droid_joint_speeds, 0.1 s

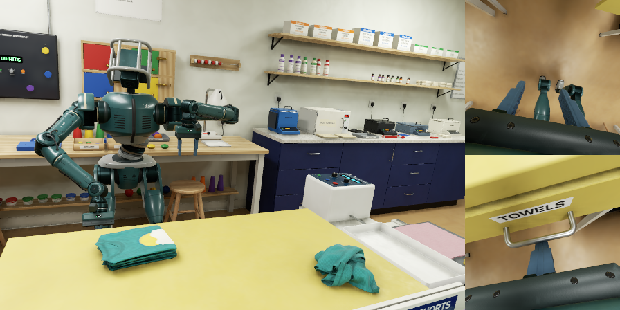R joints 69 28 -103 72 -135 46 -112, 609 -175 707, 52 -1 -86, -1 -100 0, 0. L joints 98 53 -84 116 -80 99 -117, 396 207 1004, 0 0 -100, -2 -100 0, 61. Torso joints 355. Base. Camera 1830 -206 1368, -89 39 -23, 39 92 8

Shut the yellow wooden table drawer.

[0.00, -0.03, 0.01, -0.09, 0.05, -0.03, -0.07, 1.00, 0.00, 0.00, 0.00, 0.00, 0.00, 0.00, 0.00, 0.45, 0.000, 0.000, 0.000, 0.00]
